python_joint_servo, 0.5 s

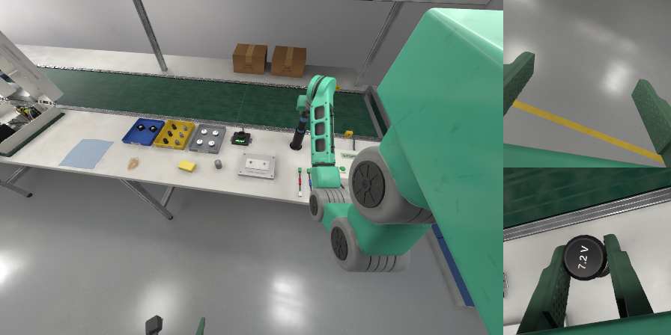R joints 81 -19 57 84 142 104 -26, 63 -787 223, 0 -58 -81, -100 -1 1, 33. L joints -16 -39 64 82 57 -114 156, 389 41 115, 12 -38 -92, -98 -17 -6, 104. Torso joints 313. Base. Camera 211 -71 746, 9 -57 -82, -99 -15 0
right.servo_j([1.417, -0.338, 0.988, 1.466, 2.481, 1.815, -0.448])
right.gripper.move(0.033)
left.servo_j([-0.280, -0.674, 1.124, 1.424, 0.999, -1.995, 2.726])
left.gripper.move(0.104)
torso.move(0.313)
base.move(0.000, 0.000, 0.000)

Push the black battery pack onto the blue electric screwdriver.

right.servo_j([1.419, -0.339, 0.986, 1.465, 2.486, 1.819, -0.446])
right.gripper.move(0.000)
left.servo_j([-0.280, -0.673, 1.122, 1.423, 0.998, -1.994, 2.725])
